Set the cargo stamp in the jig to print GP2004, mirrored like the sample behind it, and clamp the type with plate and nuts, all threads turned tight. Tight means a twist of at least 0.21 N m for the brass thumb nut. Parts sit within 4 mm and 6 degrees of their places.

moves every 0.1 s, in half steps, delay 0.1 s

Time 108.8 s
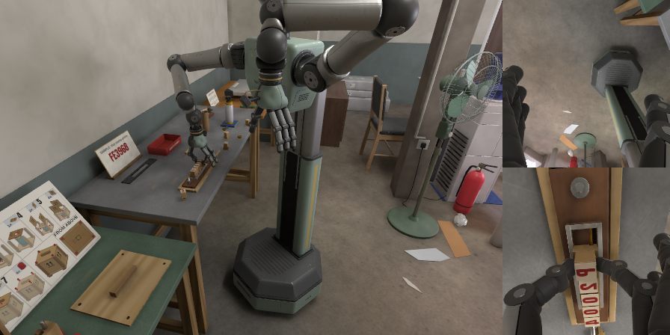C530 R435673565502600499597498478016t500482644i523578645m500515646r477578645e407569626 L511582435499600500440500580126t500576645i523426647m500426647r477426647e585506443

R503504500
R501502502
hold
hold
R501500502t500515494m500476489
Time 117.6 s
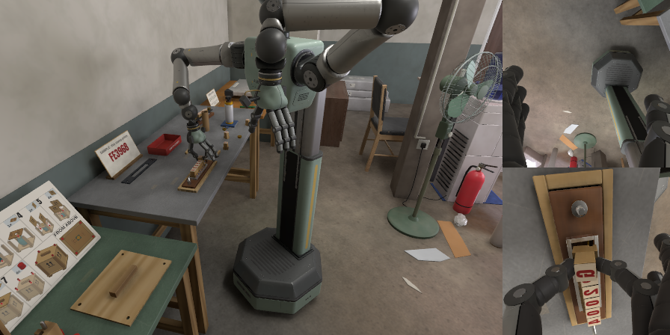C530 R436670570515599493596483477016t500482644i523578645m500515646r477578645e410563638 L511582435499600500440500580126t500576645i523426647m500426647r477426647e585505444

R500506503
R498502501
R498500501
R498498501501500504500
R501500502503500508500
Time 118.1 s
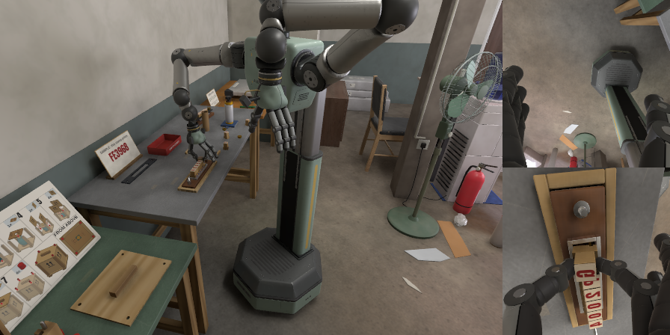C530 R435671570515599492596484477016t500482644i523578645m500515646r477578645e410563638 L511582435499600500440500580126t500576645i523426647m500426647r477426647e585505444

R504502502504500512500
R506504501503500515500
R507506500502500516500
R507506500502500513500
R506506501503500510500
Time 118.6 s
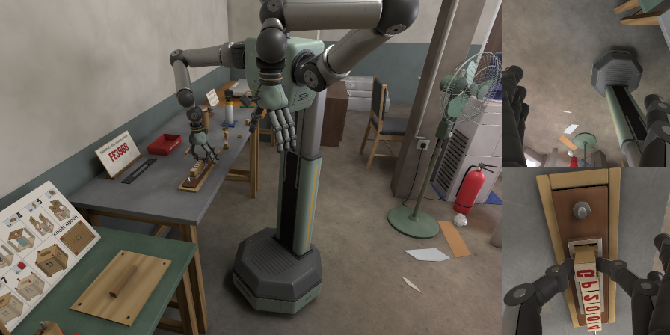C530 R436672570504600495597494477016t500482644i523578645m500515646r477578645e408565634 L511582435499600500440500580126t500576645i523426647m500426647r477426647e585505444

R503506500
R501504502
R501504502
hold
hold
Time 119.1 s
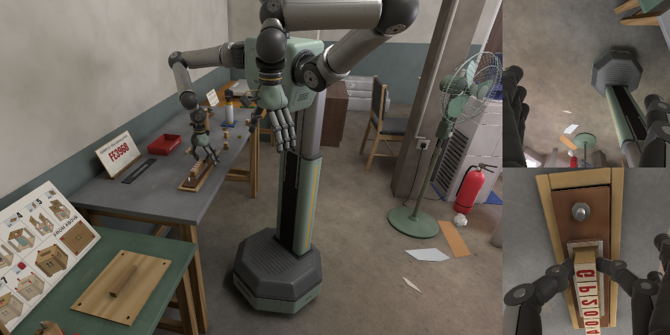C530 R437674570500600496597499477016t500482644i523578645m500515646r477578645e408566631 L511582435499600500440500580126t500576645i523426647m500426647r477426647e585505444

hold
Rt500514495i500501500m500479491r500501500
Rt500499502i500508496m500495500r500507496
Rt500471507i500514492m500521505r500514492
Rt500452504i500514492m500549503r500518489
Rt500449499i500513491m500554499r500514491
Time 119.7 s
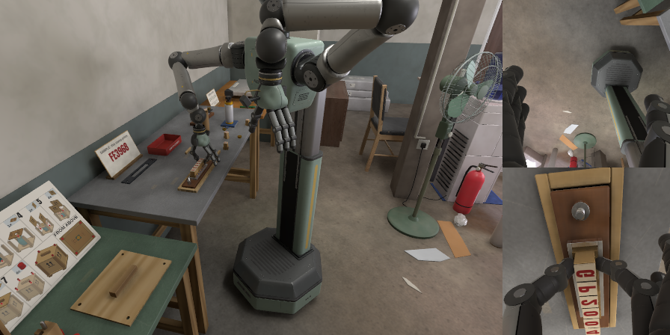C530 R437674570500600496597499477023t500477647i523584642m500517648r477584642e408566631 L511582435499600500440500580126t500576645i523426647m500426647r477426647e585505444

Rt500462494i500511492m500540496r500511492
Ri500509493m500521495r500508494
Rt500491497
Rt500495498i500504497
R501488502t500501499m500497499e498490497
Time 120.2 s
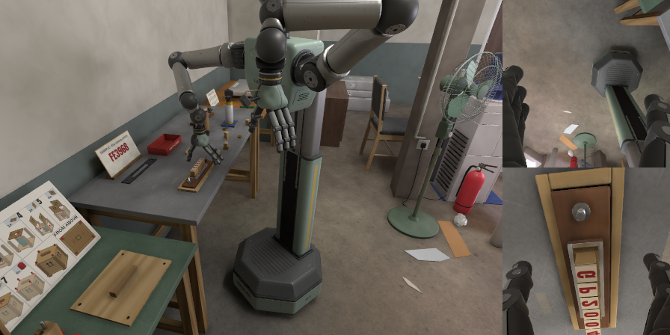C530 R437674570500600496597499477126t500427646i523600631m500573647r477602629e408566631 L511582435499600500440500580126t500576645i523426647m500426647r477426647e585505444

R501472502t500505499m500493499e497480500
R491450501t500508500m500490500
R476430500t500510500m500490500
R444438501t500510500m500490500
R405470502503502500500t500508499m500489500
